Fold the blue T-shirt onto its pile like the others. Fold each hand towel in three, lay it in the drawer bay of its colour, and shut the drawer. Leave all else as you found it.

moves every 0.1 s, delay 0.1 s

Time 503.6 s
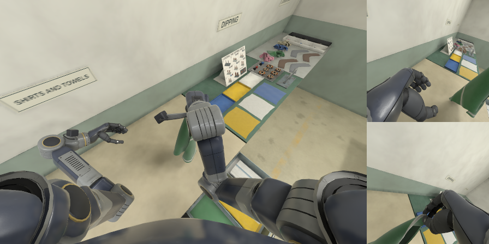C555 R506594333500595532498468595000t516543623i520558626m504556624r487551622l472553609e526625270 L424633325576565500500500400047t515484625i521422626m504422626r488422622l472420609e438632257 E500554

R515515522498502500500
R514517520499502500500
R514517519499502500500
R514518518499502500500
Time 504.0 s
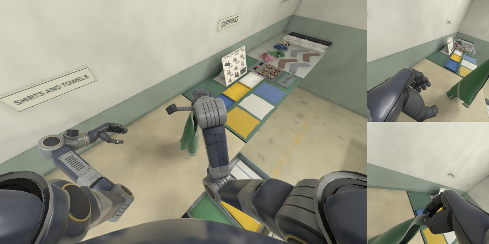C555 R512602343501596529501471596000t516543623i520558626m504556624r487551622l472553609e530627269 L423633325576565500500500400047t515484625i521422626m504422626r488422622l472420609e438632257 E500554

R513518518499502500500
R512519517499502501500
R512521517499503501500
R512521517499503500500
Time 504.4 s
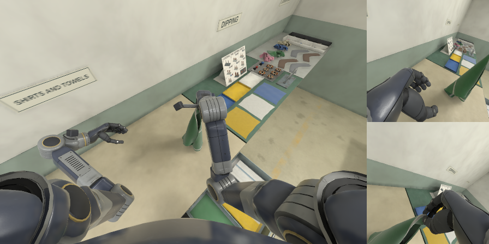C555 R517610352501596527505473596000t516543623i520558626m504556624r487551622l472553609e534628268 L423633325576565500500500400047t515484625i521422626m504422626r488422622l472420609e438632257 E500554

R512521517499502500500
R512521517499502500500
R512521516499502500500
R512520516499502500500
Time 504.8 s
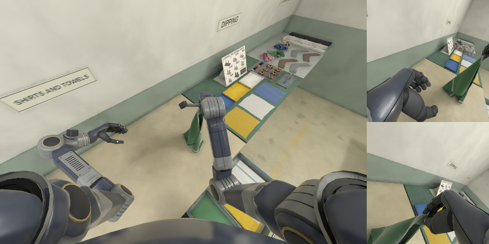C555 R522620360502597524508476597000t516543623i520558626m504556624r487551622l472553609e536629267 L423633325576565500500500400047t515484625i521422626m504422626r488422622l472420609e438632257 E500554

R512520516500502500500
R512521516500502500500
R511522515500502500500
R512522515500502501500
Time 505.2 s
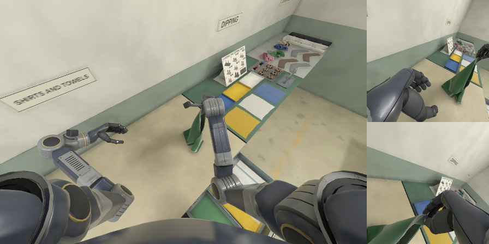C555 R527630367503597523511477597000t516543623i520558626m504556624r487551622l472553609e538629267 L423633325576565500500500400047t515484625i521422626m504422626r488422622l472420609e438632257 E500554

R512523515499502501500
R511523515499502500500
R510523515500502500500
R511523515500502500500
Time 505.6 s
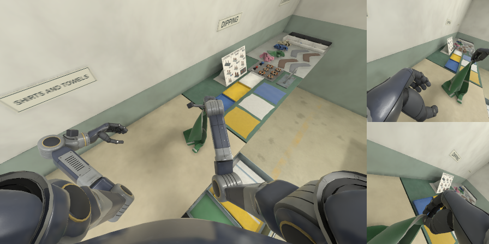C555 R532641375503598521514479597000t516543623i520558626m504556624r487551622l472553609e539629268 L423633325576565500500500400047t515484625i521422626m504422626r488422622l472420609e438632257 E500554

R511521515500502500500
R509517511500502500500
R507512507
R503505503
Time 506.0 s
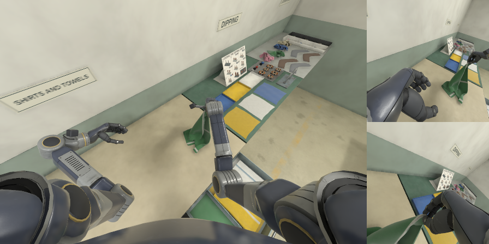C555 R536650381503598520517480597000t516543623i520558626m504556624r487551622l472553609e539628270 L423633325576565500500500400047t515484625i521422626m504422626r488422622l472420609e438632256 E500554

hold
hold
hold
R501500499
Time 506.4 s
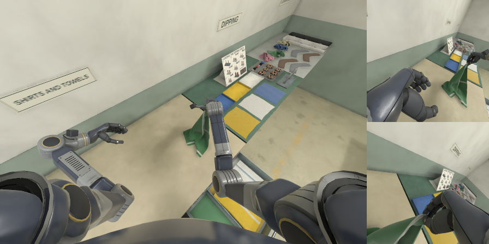C555 R536651381504598520517479596000t516543623i520558626m504556624r487551622l472553609e539628271 L423633325576565500500500400047t515484625i521422626m504422626r488422622l472420609e438632256 E500554

hold
hold
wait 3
R502503503501501500500
R504507507
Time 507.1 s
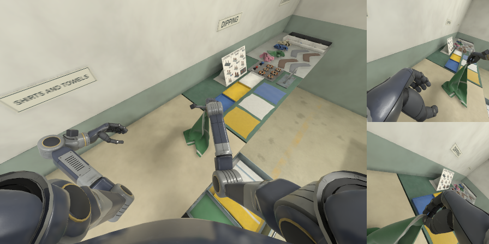C555 R536651381504598520517479596000t516543623i520558626m504556624r487551622l472553609e539628271 L423633325576565500500500400047t515484625i521422626m504422626r488422622l472420609e438632256 E500554

R506511512501501500500
R506514516502502500500
R507516518502502500500
R507514518
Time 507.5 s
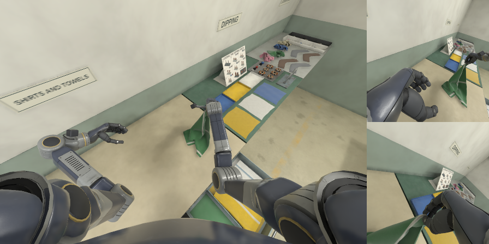C555 R538656387504597522519478596000t516543623i520558626m504556624r487551622l472553609e539627274 L423633325576565500500500400047t515484625i521422626m504422626r488422622l472420609e438632257 E500554

R506511513501501500500
R505508509502501500500
R503504504
hold
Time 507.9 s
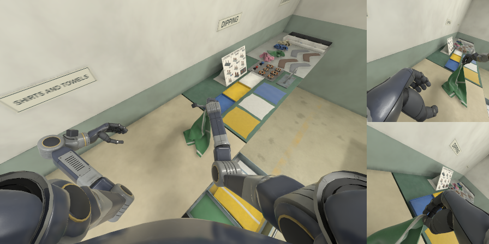C555 R540661394505597524520476595000t515543623i520558626m504556624r487551622l472553609e539625279 L423633325576565500500500400047t515484625i521422626m504422626r488422622l472420609e438632256 E500554

hold
hold
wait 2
R501500499 L501500499
R501503499e496502502 L501503499e499503501
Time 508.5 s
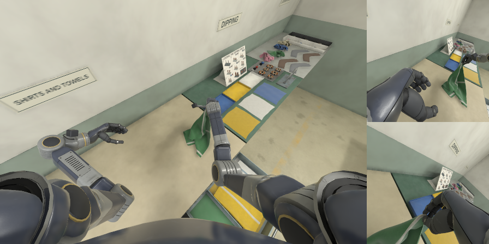C555 R541662394505597524520475595000t515543623i520558626m504556624r487551622l472553609e539625279 L423633325576565500500500400047t515484625i521422626m504422626r488422622l472420609e438632256 E500554

R501507499e496507502 L501508499e499509501
R500513498e498514502 L500513499e499514501
R500518499e500518501 L500518499e500518501
R501523499e500519501 L501523499e501520499
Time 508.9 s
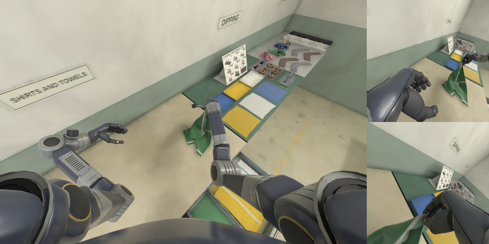C555 R541662394505597524520476595000t515543623i520558626m504556624r487551622l472553609e538623279 L423633325576565500500500400047t515484625i521422626m504422626r488422622l472420609e438631256 E500554

R501524499e500519501 L501524499e501520498
R501522498e500519501 L501521498e500520500
R501519498e500519502 L501519498e500520501
R500519499e500519502 L501519499e499520501
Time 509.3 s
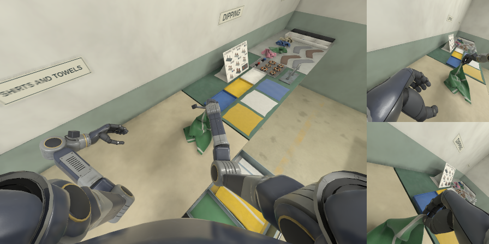C555 R541664394505597524520476595000t515543623i520558626m504556624r487551622l472553609e538623279 L424635325576565500500500400047t515484625i521422626m504422626r488422622l472420609e438631256 E500554

R500520499e500519502 L500519499e499520501
R501518499e500519502 L500518499e499520501
R501518499e500519502 L501518499e499520501
R501519499e500519502 L501519499e500520501
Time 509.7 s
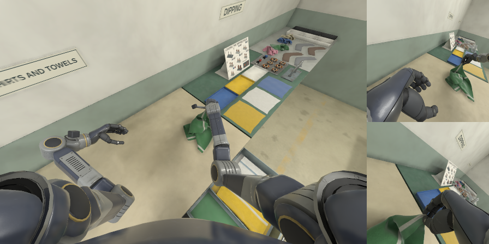C555 R541663394505597524520475595000t515543623i520558626m504556624r487551622l472553609e538623279 L423634325576565500500500400047t515484625i521422626m504422626r488422622l472420609e438631256 E500554

R501519499e500519502 L501519499e500520501
R501518499e500519502 L501519499e499520501
R500519499e500519501 L501519499e499520501
R500520499e500519501 L500520499e499520500
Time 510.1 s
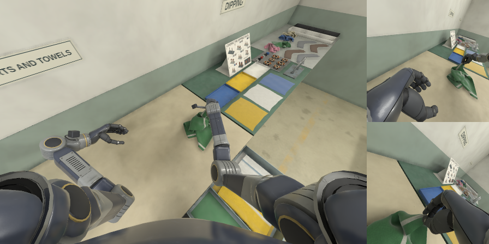C555 R541663394505597524520476595000t515543623i520558626m504556624r487551622l472553609e538623279 L424634325576565500500500400047t515484625i521422626m504422626r488422622l472420609e438631256 E500554

R501519499e500519501 L500519499e499520501
R501518499e500519501 L501518499e499520501
R501515499e499519502 L501515499e499520502
R500510499e499516502 L501510499e498517503
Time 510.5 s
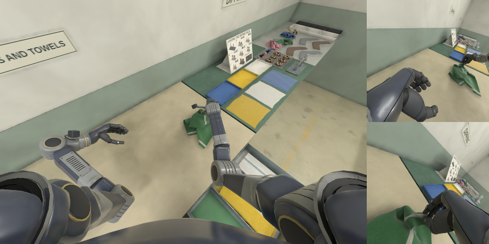C555 R541663394505597524520476595000t515543623i520558626m504556624r487551622l472553609e538623279 L424634325576565500500500400047t515484625i521422626m504422626r488422622l472420609e438631256 E500554

R500504498e500508502 L501504499
hold
R501500499
hold
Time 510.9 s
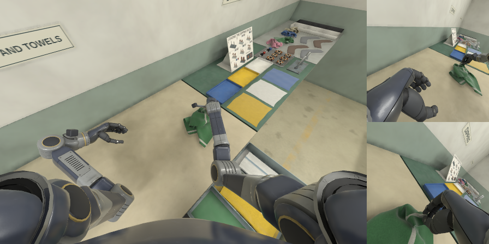C555 R541661394505597524520475595000t515543623i520558626m504556624r487551622l472553609e538624279 L424633325576565500500500400047t515484625i521422626m504422626r488422622l472420609e438633257 E500554

hold
hold
Rt501507497i500491497m500500499r500504500l499504501
Rt500493501i501503499m500508501r500511500l499512501
Rt500481502i501512500m500514501r500515500l500519500
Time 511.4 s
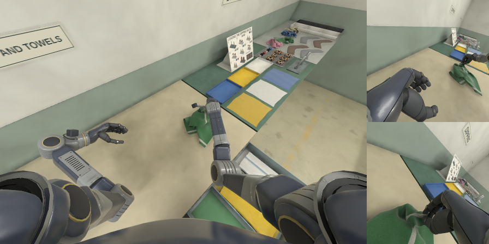C555 R541662394505597524520475595000t516543623i521558626m504557624r487553622l472555610e538624279 L424633325576565500500500400047t515484625i521422626m504422626r488422622l472420609e438632256 E500554

Rt499478502i500514500m500514501r500517500
Ri500511500l501510499
Rt500494500
Ri500501500
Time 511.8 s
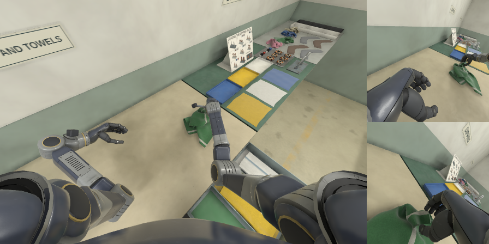C555 R541662394505597524520475595036t515521625i521572626m504572626r487572622l472574609e538624279 L424633325576565500500500400047t515484625i521422626m504422626r488422622l472420609e438632256 E500554

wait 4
R500492498
R500484497
R500476493
R499472488499501500500
